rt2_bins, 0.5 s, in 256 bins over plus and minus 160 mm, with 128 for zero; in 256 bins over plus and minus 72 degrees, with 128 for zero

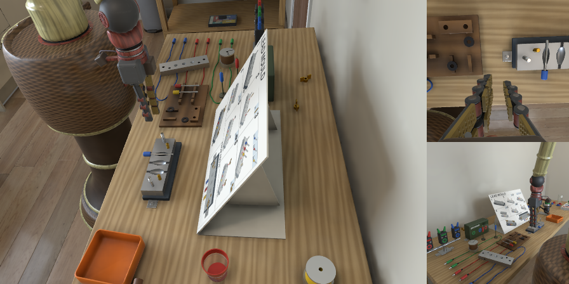R 411 -278 95, -1 -1 -100, 12 -99 1, 18. Camera 788 -915 672, -22 67 -71, 97 21 -10

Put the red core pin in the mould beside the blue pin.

0 125 224 127 128 128 127 212
